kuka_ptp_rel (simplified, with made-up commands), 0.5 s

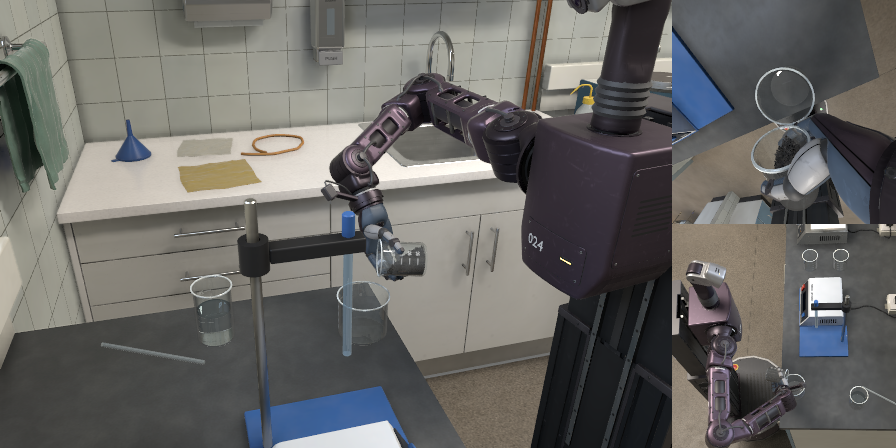R joints 64 98 -84 130 -56 64 -83, 258 -208 1050, -20 96 -19, 0 -20 -98, 47, tips 13 8 104, 18 66 105, 3 70 106, -11 71 102, -23 67 92. Torso joints 743. Camera 678 544 1546, -34 -83 -44, -93 38 0

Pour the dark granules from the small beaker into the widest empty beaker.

PTP_REL {A1 -1.12, A2 -1.73, A3 -0.61, A4 -2.83, A5 4.26, A6 0.48, A7 3.78}
GRIP(32.3)
